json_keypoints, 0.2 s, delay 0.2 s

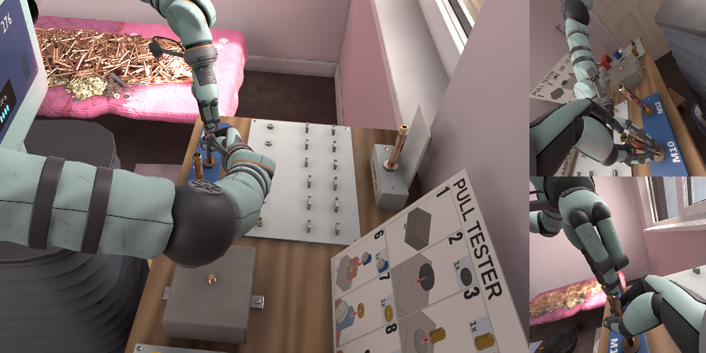R 338 163 70, -76 46 -46, 52 86 0, 1, tips 12 29 104, 13 50 105, 5 36 62. L 347 158 125, 0 0 -100, -34 94 0, 11, tips 13 -23 104, 13 -56 106, 5 -37 62. Base. Camera 387 -512 668, 9 68 -72, 100 -8 4
{"right": {"points": [429.6, 107.2, 124.9, 332.8, 153.5, 70.1, 343.8, 171.7, 70.2], "thumb": [12.3, 29.1, 104.2], "index": [13.3, 49.5, 105.2], "middle": [5.2, 36.4, 62.2]}, "left": {"points": [346.7, 158.0, 245.0, 341.5, 172.3, 125.0, 351.8, 143.2, 125.0], "thumb": [13.2, -22.8, 104.3], "index": [13.0, -55.8, 105.6], "middle": [5.4, -36.8, 62.3]}, "base": [0.0, 0.0, 0.000]}

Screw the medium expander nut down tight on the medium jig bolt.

{"right": {"points": [429.7, 107.1, 124.9, 333.0, 153.5, 70.1, 343.9, 171.4, 70.2], "thumb": [12.2, 29.0, 104.4], "index": [12.8, 49.2, 105.3], "middle": [5.2, 36.4, 62.6]}, "left": {"points": [345.5, 157.7, 244.6, 342.7, 167.8, 124.5, 348.6, 147.4, 124.6], "thumb": [12.4, -28.8, 104.4], "index": [13.5, -46.3, 105.8], "middle": [5.4, -36.9, 62.4]}, "base": [-0.1, 0.0, 0.000]}
